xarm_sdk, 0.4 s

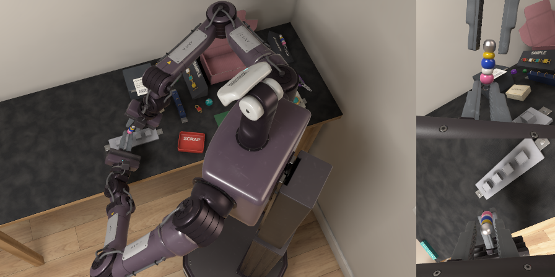R 484 -24 205, 42 21 -88, -87 -20 -46, 25. L 505 -3 148, 41 -91 3, -81 -38 -45, 11. Base. Camera -70 465 1521, 21 -39 -90, -87 -50 2
right.set_servo_cartesian([484.4, -23.8, 204.9, -152.6, 5.4, -74.2])
right.set_gripper_position(192)
left.set_servo_cartesian([505.0, -3.5, 148.3, -85.8, -63.0, -159.5])
left.set_gripper_position(83)
base.move(0.0, 0.0, 0.0)

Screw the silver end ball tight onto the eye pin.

right.set_servo_cartesian([483.6, -23.5, 205.2, -157.3, -16.6, -30.2])
left.set_servo_cartesian([505.0, -3.5, 148.6, -85.8, -63.0, -159.5])
left.set_gripper_position(0)
base.move(0.1, 0.0, 0.0)
